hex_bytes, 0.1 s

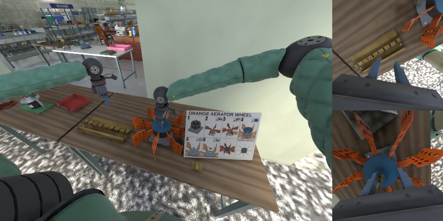R -20 520 467, 0 100 0, -34 0 -94, 54. L -361 414 548, 0 100 -1, 48 -1 -88, 36. Base. Camera 697, 0 66 75, 100 0 0

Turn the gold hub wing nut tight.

7D985380780380074D836800800800800800800ABF800800800
